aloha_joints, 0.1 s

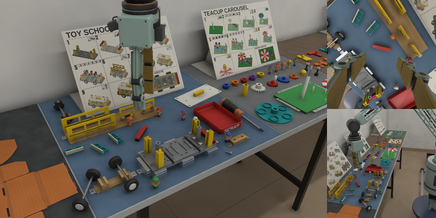R joints 54 39 86 0 56 -10, 522 -689 152, -2 1 -100, -69 -72 0, 84. Torso joints 22. Base. Camera 860 -19 579, -44 -72 -54, -86 51 2
[0.949, 0.681, 1.509, -0.007, 0.973, -0.181, 0.48, 0.022, 0.000, 0.000, 0.000]

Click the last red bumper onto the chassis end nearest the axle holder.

[0.945, 0.718, 1.508, -0.002, 0.912, -0.111, 0.48, 0.022, 0.000, 0.000, 0.000]
